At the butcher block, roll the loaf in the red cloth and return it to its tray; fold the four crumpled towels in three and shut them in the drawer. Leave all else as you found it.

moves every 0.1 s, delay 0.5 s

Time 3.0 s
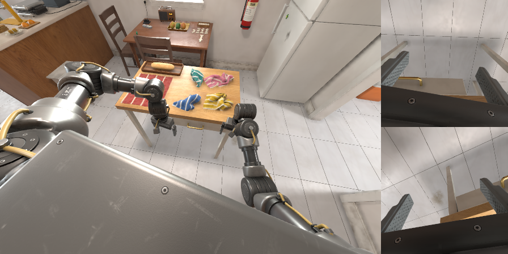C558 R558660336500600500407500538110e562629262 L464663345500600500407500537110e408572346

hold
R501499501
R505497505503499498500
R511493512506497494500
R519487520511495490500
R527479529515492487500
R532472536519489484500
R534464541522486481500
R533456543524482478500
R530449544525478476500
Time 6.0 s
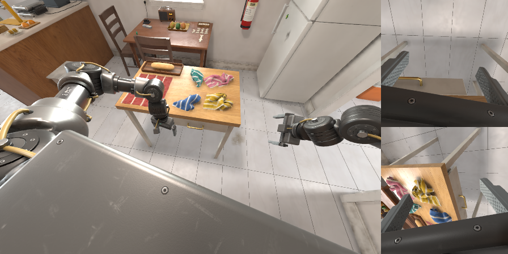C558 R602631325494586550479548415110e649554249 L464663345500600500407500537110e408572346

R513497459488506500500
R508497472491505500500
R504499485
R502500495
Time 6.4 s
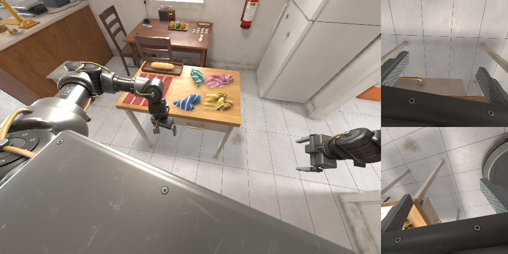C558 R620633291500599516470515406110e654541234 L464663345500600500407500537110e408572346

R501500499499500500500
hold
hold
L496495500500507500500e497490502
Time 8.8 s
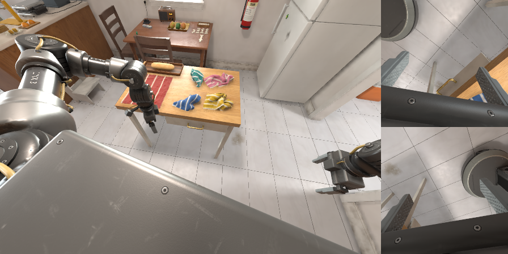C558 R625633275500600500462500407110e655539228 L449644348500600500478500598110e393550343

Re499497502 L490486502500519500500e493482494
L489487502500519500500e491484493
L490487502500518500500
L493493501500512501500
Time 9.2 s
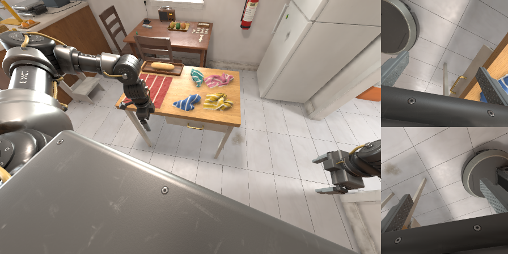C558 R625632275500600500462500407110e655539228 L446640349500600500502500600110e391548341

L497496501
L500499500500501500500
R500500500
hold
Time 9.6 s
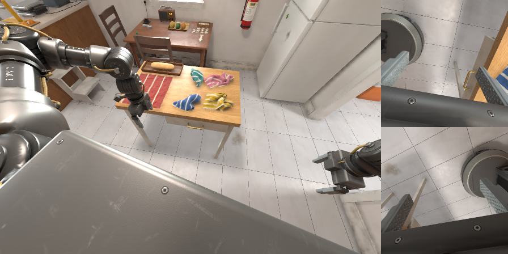C558 R625632275500600500462500407110e655538229 L442634350501600500527500596110e387542338

B500500502
B502500507
B504500516
B505500525
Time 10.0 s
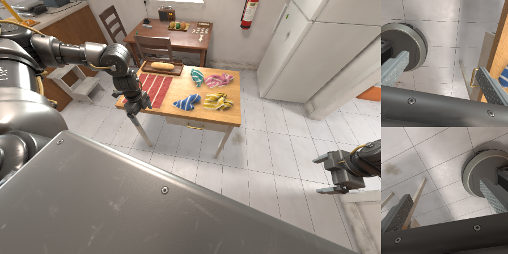C558 R625632275500600500462500407110e655538229 L440632350500600500538500593110e385541337

L499501501 B507500534
R499500502 B509500542
L498500500 B511500550
B512501556
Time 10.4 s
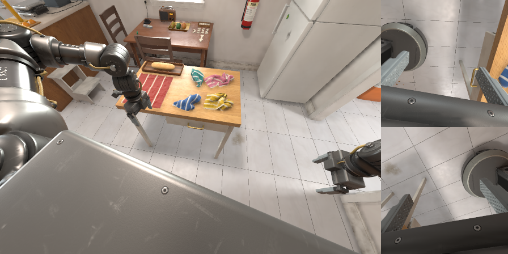C558 R625632275500600500462500407110e655538229 L440632350500600500538500593110e385541337

L499500500 B513501562
B514501567
R499499500 B515501573
B516501576
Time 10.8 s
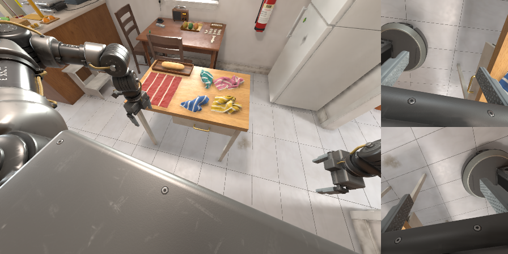C558 R625632276500600500462500407110e655538233 L440632350500600500537500593110e383541335

R499499501 L499500500 B517501581
B518502585
B518502585
R499500500 B519502587
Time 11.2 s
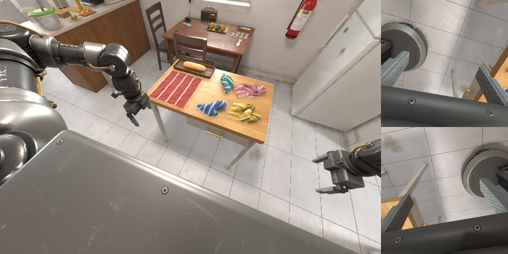C558 R625632276500600500462500407110e654538229 L439632350500600500537500593110e385541337

B518502583
B518502583
B518502582
B517501579
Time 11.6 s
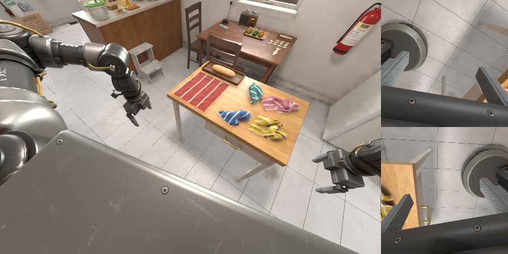C558 R625632276500600500462500407110e654538229 L439632350500600500537500593110e385541337

B516501576
B515501573
B515501569
B513501562
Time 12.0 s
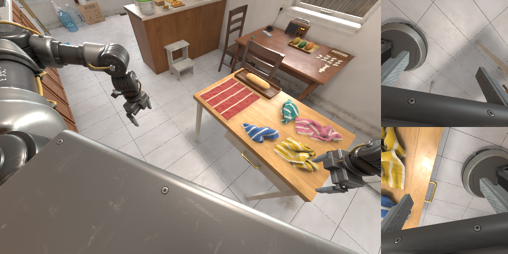C558 R625632276500600500462500407110e655538229 L439632350500600500537500593110e385541336

R500500499 B511501554
R501500498 B510501547
B509501540
L501500499 B507501532
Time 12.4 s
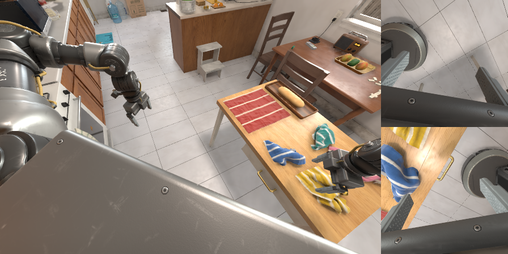C558 R625632276500600500462500407110e655538229 L439632350500600500537500593110e385541336

L501500500 B505501525
L501500500 B503501516
R500500498 L501499500
B505501502
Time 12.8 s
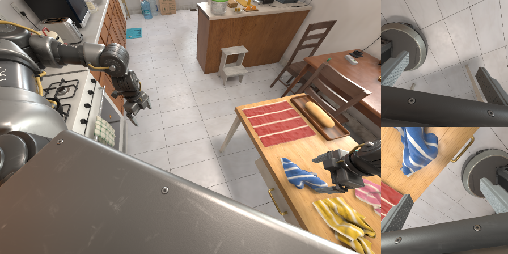C558 R625632276500600500462500407110e655538231 L439632350500600500537500593110e384541335

R501500498 L501499499 B513501500
B524501499
B534500497
B544500495
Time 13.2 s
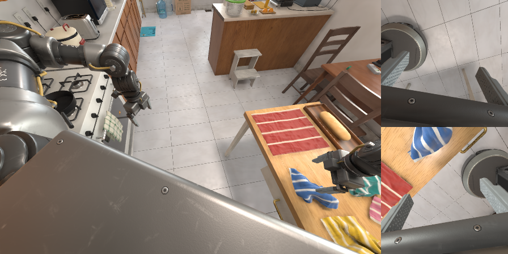C558 R625632276500600500462500407110e655538229 L440632350500600500537500593110e385541336

B552500495
B558500497
B563500497
B568499497
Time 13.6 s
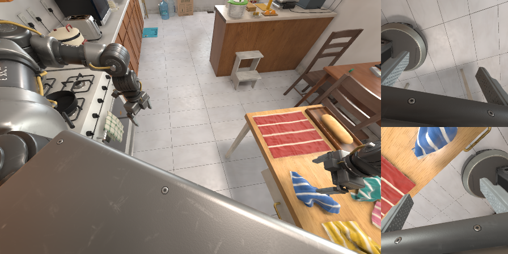C557 R625632276500600501462501407110e656539232 L440632351500600501537499593110e386541341

B570499497
B571499498
B571499500
B567499499
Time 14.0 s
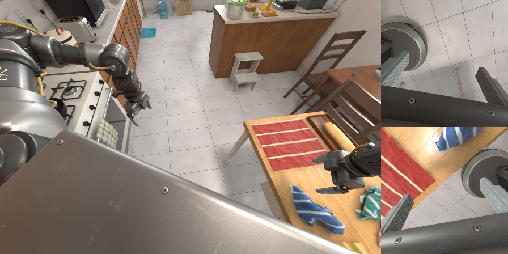C558 R625632275500600500462500407110e655538229 L440632350500600500537500593110e385541337

B562499500
B557500501
B549500502
B541500501
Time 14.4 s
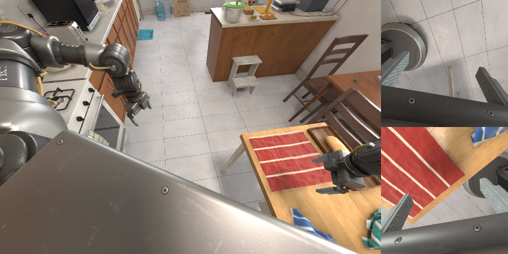C558 R625632275500600500462500407110e656538232 L440632350500600500537500593110e387541340

B531500500
B521500500
B510500500
B504500498
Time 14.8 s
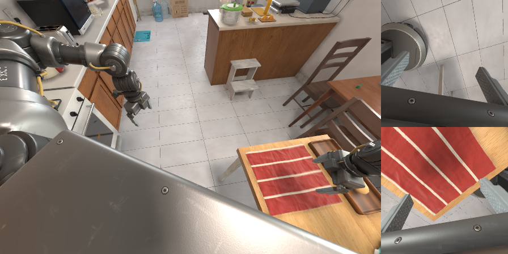C558 R625632275500600500462500407110e655538230 L440632350500600500537500593110e386541339

B501500492
B503500484
B505499475
R502501501 L503500502 B507499466
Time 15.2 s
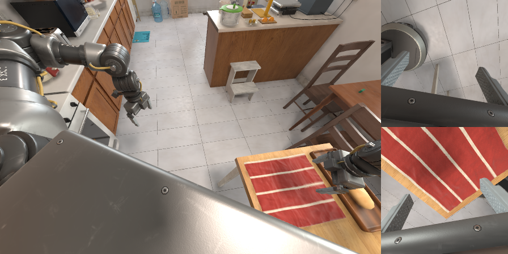C558 R625632275499600500462499407110e654538227 L440632350500600500537500593110e385541336

L503500502 B508499458
B510499451
R501500498 B512499445
L500500499 B513499437
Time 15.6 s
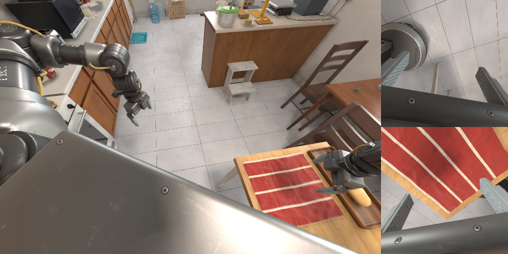C557 R626632276500600500462500407110e656538228 L440632350500600500537499593110e387541339

B514499433
L502500501 B514499428
R501500499 B516498423
B516498419
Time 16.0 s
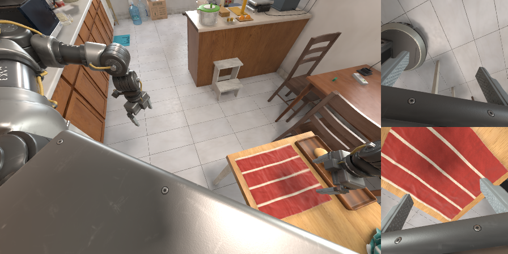C558 R625632275500600500462500407110e655538228 L440632350500600500537500593110e385541337

B517498417
B517498418
L500500500 B517498416
B517498415
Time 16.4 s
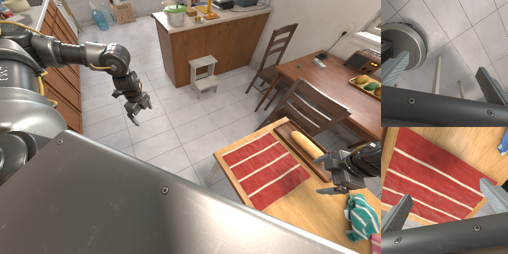C558 R626632275500600500462500407110e656538224 L440632350500600500537500593110e390541341

B517498414
B517498417
B517498419
B516498422
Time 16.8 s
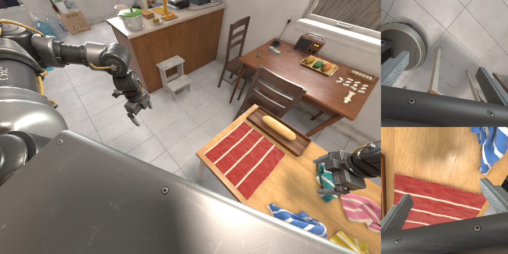C558 R626632275500600500462500407110e655538228 L440632350500600500537500593110e386541337

B515498426
B513498432
B513498437
B511499443
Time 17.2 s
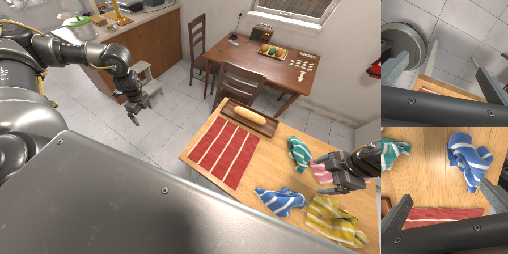C558 R626632275500600500462500407110e655538224 L440632350500600500537500593110e390541341

R499500500 L499500499 B510499449
B508499455
B507499462
R499499500 B506499470
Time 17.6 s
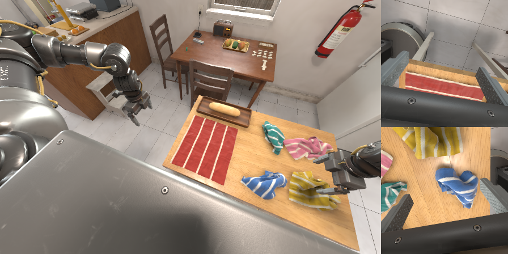C558 R626632275500600500462500407110e655538228 L440632350500600500537500593110e386541337

B504499479
L499500500 B502499488
R499499501 L497500499
hold
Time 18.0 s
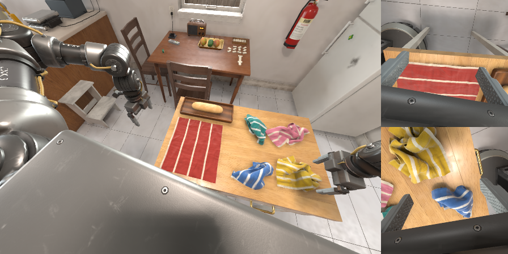C558 R625632275500600500462500407110e655538226 L440632350500600500537500593110e387541339

hold
hold
hold
hold
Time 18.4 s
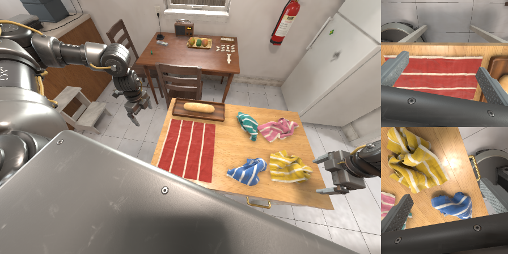C558 R625632275499600500462500407110e654538228 L440632350500600500537500593110e385541337

hold
R499500500 L500500500
hold
hold
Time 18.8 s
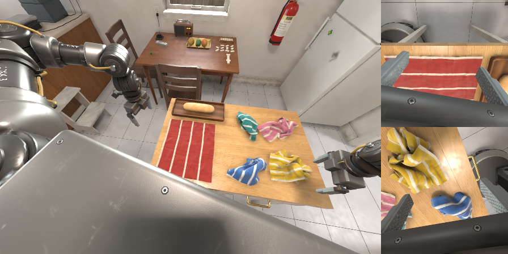C558 R625632275500600500462500407110e655538228 L440632350500600500537500593110e385541337

hold
R500501500 L500501500 B500500500
R500506500e500506500 L500506500e500506500
R500514500e500515500 L500514500e500515500
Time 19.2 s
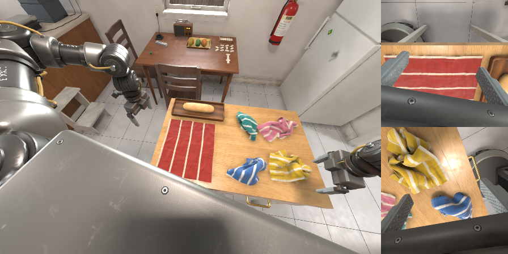C558 R625632275500600500462500407110e655538228 L440632350500600500537500593110e385541337

R500523500e500523500 L500523500e500523500
R500529500e500527501 L500529500e500527500
R500530500e500528501 L500530500e500528501
R500524500e500523500 L500524500e500523500
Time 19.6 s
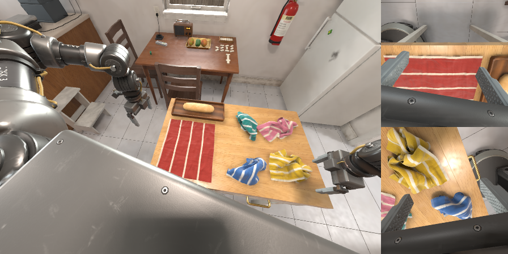C558 R625632275500600500462500407110e655538229 L440632350500600500537500593110e385541337

R500522500e500522500 L500522500e500522500
R500522499e500522500 L500522499e500522500
R500521499e500521500 L500521499e500521500
R500517500e500519499 L500517500e500518499
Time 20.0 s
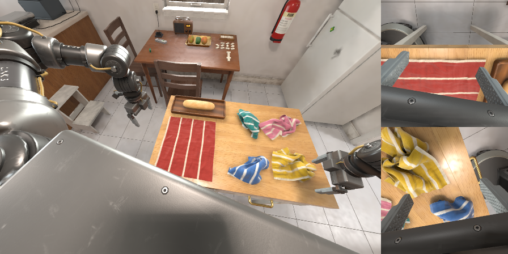C558 R625633275500600500462500407110e655538229 L440633350500600500537500593110e385540337

R500512500e500516498 L500512500e499516499
R500506500
L500501500
hold
